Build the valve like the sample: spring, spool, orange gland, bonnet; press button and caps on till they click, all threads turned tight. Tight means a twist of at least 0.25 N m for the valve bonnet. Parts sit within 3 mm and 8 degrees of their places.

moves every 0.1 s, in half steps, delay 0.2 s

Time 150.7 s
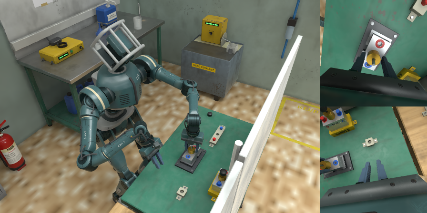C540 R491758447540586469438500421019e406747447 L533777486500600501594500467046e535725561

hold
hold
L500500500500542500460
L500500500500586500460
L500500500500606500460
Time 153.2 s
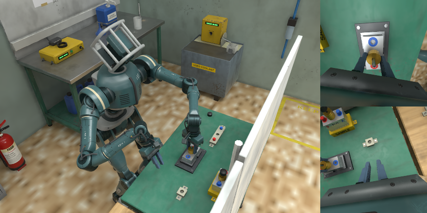C540 R491758447540587469438500421019e406747447 L533777487500600501450499587037e536721561

L498500501500604500500
L498500501500570500500
hold
hold
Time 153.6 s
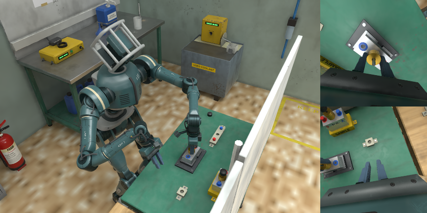C540 R491758447540587469438500421019e406747447 L533777486500600501521499598038e535721561

hold
L501500502500502500511
hold
hold
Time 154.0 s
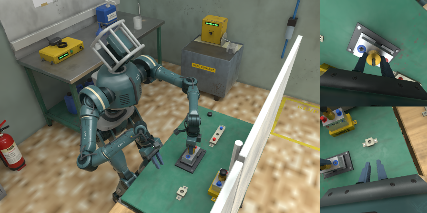C540 R491758447540587469438500421019e406747447 L533777486500600501526499597039e536721561

hold
L499496498500478500500
L500488500500436500500
L500482500500404500500
